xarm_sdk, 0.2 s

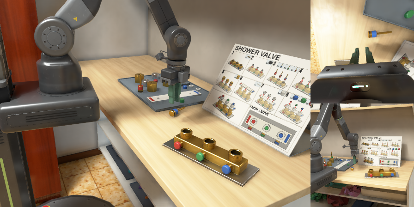R 447 -104 891, 0 1 -100, 89 45 0, 19. Base. Camera 54 -951 1258, 33 86 -38, 94 -34 2
arm.set_servo_cartesian([446.8, -104.4, 891.0, 179.7, -0.7, 116.5])
arm.set_gripper_position(147)
base.move(0.0, 0.0, 0.0)

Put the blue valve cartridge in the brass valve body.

arm.set_servo_cartesian([449.4, -104.4, 893.3, 179.6, -0.9, 117.3])
arm.set_gripper_position(124)
